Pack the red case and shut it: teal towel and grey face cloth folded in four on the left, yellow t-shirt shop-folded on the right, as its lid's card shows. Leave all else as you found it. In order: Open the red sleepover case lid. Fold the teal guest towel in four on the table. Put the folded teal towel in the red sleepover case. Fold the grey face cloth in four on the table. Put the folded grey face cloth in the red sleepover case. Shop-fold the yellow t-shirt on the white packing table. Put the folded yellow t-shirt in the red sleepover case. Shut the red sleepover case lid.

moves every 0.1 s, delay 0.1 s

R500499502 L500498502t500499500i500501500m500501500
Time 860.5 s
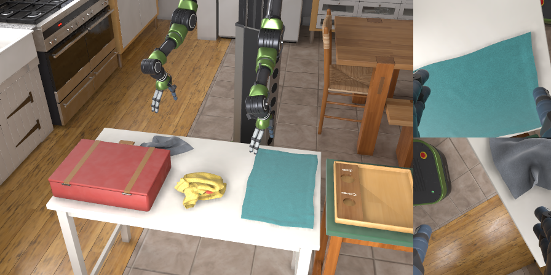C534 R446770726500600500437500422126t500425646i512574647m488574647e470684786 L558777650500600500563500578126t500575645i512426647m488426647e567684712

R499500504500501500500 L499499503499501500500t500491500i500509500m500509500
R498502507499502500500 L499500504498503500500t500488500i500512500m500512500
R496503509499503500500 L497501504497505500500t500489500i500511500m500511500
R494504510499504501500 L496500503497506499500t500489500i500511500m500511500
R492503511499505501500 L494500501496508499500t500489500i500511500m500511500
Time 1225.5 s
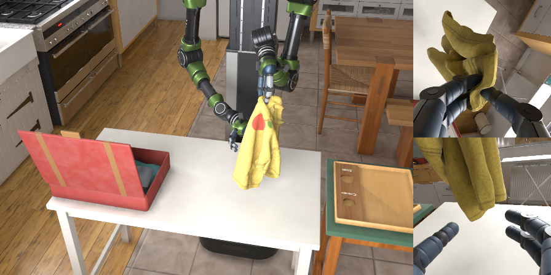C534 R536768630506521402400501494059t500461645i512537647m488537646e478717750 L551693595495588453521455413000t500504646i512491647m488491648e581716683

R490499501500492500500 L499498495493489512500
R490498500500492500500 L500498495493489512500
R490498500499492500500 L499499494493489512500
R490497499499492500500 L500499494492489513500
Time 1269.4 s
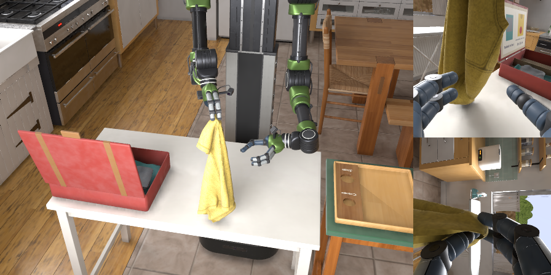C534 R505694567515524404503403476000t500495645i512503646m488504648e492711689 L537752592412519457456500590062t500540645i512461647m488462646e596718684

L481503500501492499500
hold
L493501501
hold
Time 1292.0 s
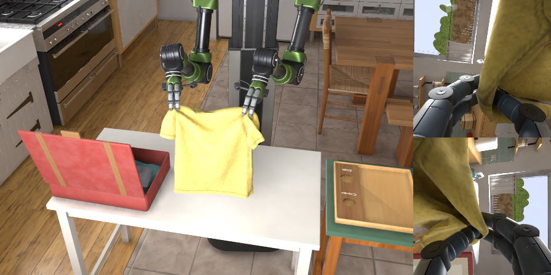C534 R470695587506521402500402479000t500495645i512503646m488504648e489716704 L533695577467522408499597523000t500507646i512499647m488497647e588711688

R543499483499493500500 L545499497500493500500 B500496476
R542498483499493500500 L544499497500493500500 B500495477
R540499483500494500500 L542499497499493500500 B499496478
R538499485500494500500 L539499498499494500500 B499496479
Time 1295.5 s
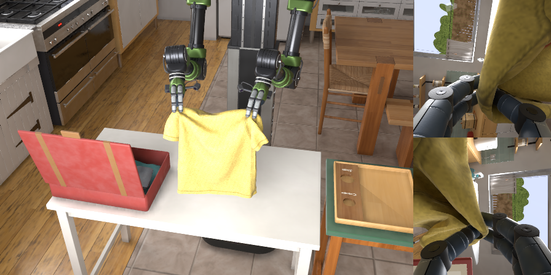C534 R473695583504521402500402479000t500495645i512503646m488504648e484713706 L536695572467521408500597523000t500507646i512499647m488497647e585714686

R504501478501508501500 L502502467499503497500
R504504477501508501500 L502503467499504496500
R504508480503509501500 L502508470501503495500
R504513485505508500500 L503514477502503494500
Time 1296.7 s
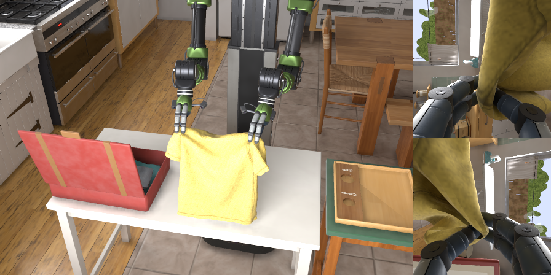C534 R475714577491536407497407464000t500495645i512503646m488504648e487712702 L538714562465535413513594533000t500507645i512499647m488497647e584712679

R505527523505500499500 L506527523505500498500
R506526526504500499500 L506525525504500498500
R506524527504500499500 L507524527504500498500
R506524528504500500500 L507524528
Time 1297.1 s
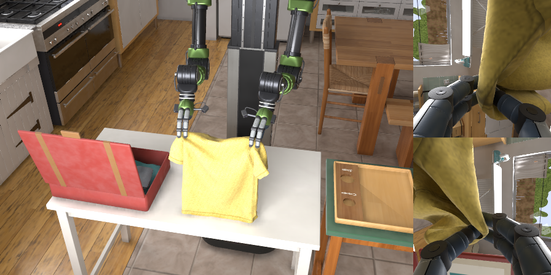C534 R476722583491540409496408461000t500495645i512503646m488504648e488714707 L540722568466540415515592537000t500507645i512499647m488497647e586714684

R506523528504500500500 L507523528504500499500
R507522528504500500500 L507522528503500499500
R507523529504500500500 L507523528504500499500
R507522528503500500500 L507523529503500498500
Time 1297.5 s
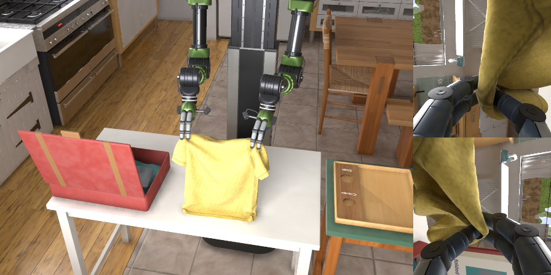C534 R478729592491543410496410457000t500495645i512503646m488504648e489716715 L542729576467543416516590540000t500507645i512499647m488497647e589716691

R506523528503500500500 L507523528503500498500
R506523528504500500500 L507523528503500498500
R506524528504500499500 L508524527504500499500
R506524527504500499500 L507524527504500499500
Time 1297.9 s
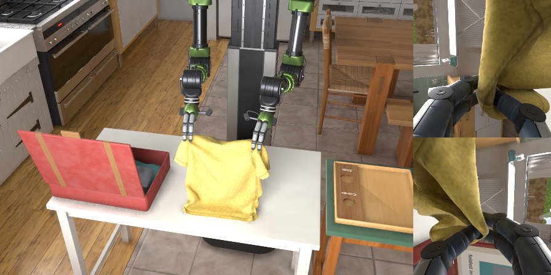C534 R480737601491547412496412453000t500495645i512503646m488504648e490719725 L544737585468547418517588544000t500507645i512498647m488497647e592719700

R506525527504500499500 L507524526504500499500
R506524527504500500500 L507524527504500498500
R506524527504500500500 L507524527504500498500
R507524527504499500500 L507524527504501498500
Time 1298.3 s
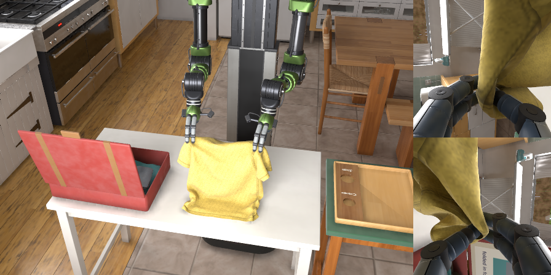C534 R482744608491550414495414450000t500495645i512503646m488504648e491720730 L546744592468550420518586547000t500507645i512498647m488497647e594719705

R507525527504499500500 L507525527504501498500
R507524527504499500500 L507524527
R506524527504500500500 L507524527504500499500
R506524527504500499500 L507524527504500499500
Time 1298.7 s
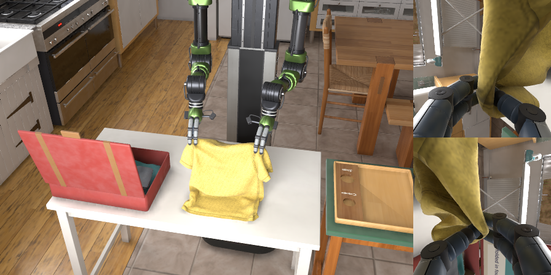C534 R484752616492554416495416446000t500495645i512503646m488504648e491720738 L548752600468554422520584550000t500507645i512498647m488497647e597720712

R506524527504500499500 L506524527504500499500
R506524527504500499500 L507525527504500498500
R506524527504500500500 L507524527
R506524528504500500500 L507524527503500498500
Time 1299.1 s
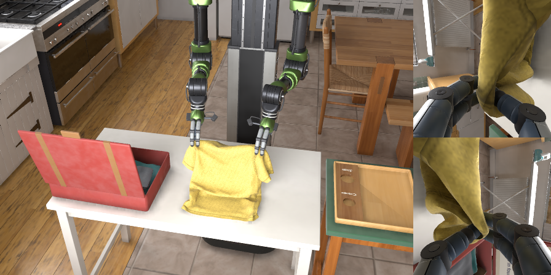C534 R485759624493557418495418443000t500495645i512503646m488504648e491720744 L550759608469558424521582553000t500507645i512498647m488497647e600720718

R507524528504500500500 L506524527503500499500
R507524528504500500500 L506524528504500499500t500470480
R507524527503501500500 L506524528503499499500
R506524527503501499500 L507523527503499499500
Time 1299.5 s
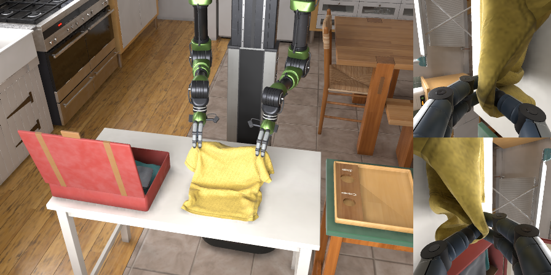C534 R488768633492561421495421439000t500495645i512503646m488504648e491719752 L552768617470561426522579557000t500507645i512498647m488497647e604719725

R506524527503501499500 L507524527503499499500
R507524527503501499500 L507524527503499499500
R507524527503501500500 L506524528503499499500
R507524527503501500500 L507524527503499499500
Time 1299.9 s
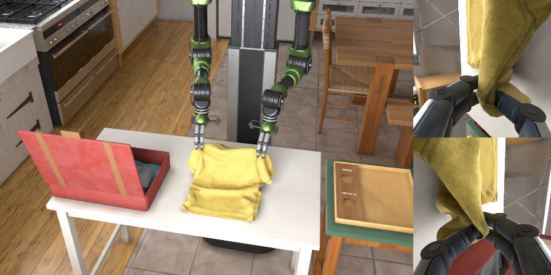C534 R489774640492563423493422437000t500495645i512503646m488504648e491719757 L554774624472563428523578559000t500506645i512498647m488498647e606719729

R507524528503501500500 L507524527503500499500
R506524528503501500500 L507524527503500499500
R507524528503501499500 L506524528503499499500
R506524527503501499500 L506524528503499498500
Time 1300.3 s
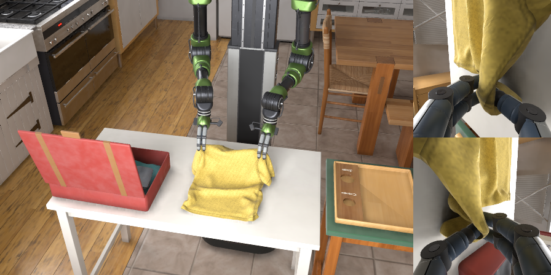C534 R491782648491565425493424435000t500495645i512503646m488504648e490718763 L556782632473566430523575561000t500506645i512498647m488498647e609718734

R507524527503501499500 L506524528
R507524528504501500500 L507523528503499499500
R507523528 L507522528503499499500
R507522529503501500500 L507522528503498499500
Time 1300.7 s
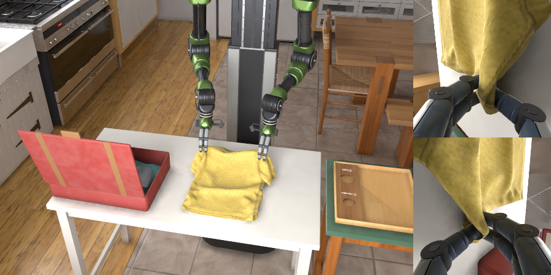C534 R493789656491568427491427433000t500496645i512503646m488504648e489717767 L558789640475568431523573564000t500506645i512498647m488498647e613717737

R507522529503501499500 L507522528503499499500
R507520528503501499500 L507521528503499499500
R506519526503501499500 L507519527503499499500
R505516523 L505516523
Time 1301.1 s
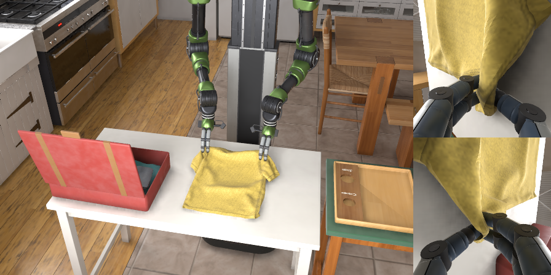C534 R496797665490570430490429430000t500496645i512503646m488504648e486715772 L560797650477571433523571567000t500506645i512498647m488498647e617715740

R504512519502501500500 L505512519502499499500
R504509514 L503509514
R502505509 L502505509
R501503505501500500500 L501503505
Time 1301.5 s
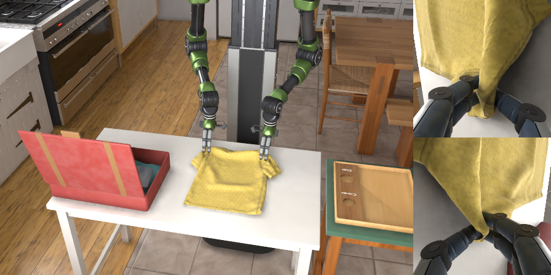C534 R497800670490571431489430429000t500496645i512503646m488504648e485714774 L561800654478572434523570568000t500506645i512498647m488498647e619714741

hold
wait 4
R500500499 L500500500
hold
L500500499
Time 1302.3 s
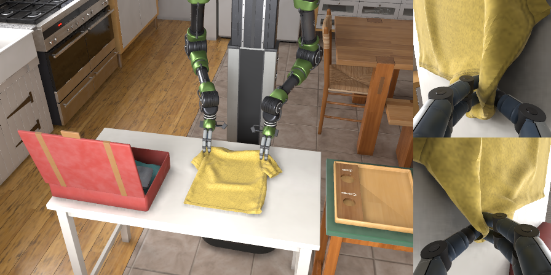C534 R497800671490572431489430429000t500496645i512503646m488504648e484714774 L561800655478572434523570568000t500506645i512498647m488498647e620714741

hold
hold
hold
L500499500499501499500
L500498500498503497500
